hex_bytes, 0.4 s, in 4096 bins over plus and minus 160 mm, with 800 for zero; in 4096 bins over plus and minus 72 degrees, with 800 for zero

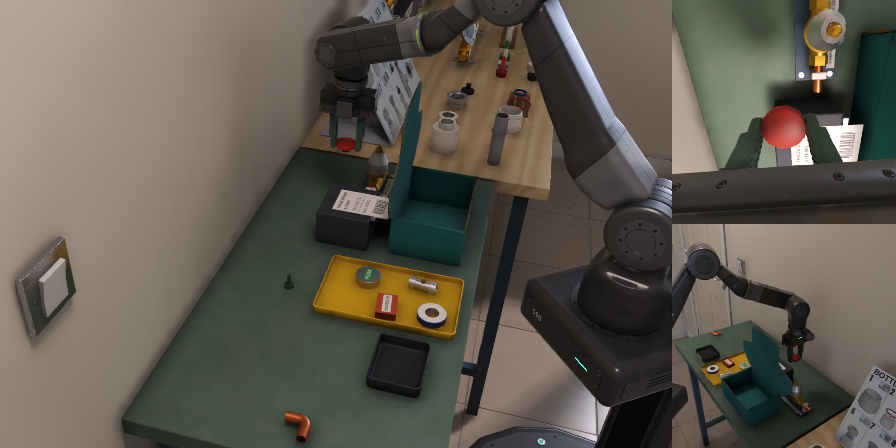R 54 726 1320, -1 100 0, 97 0 -23, 42. Base. Camera 887, 3 58 82, 100 -4 0

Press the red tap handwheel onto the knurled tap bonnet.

B70A7379C800800800B54800800800
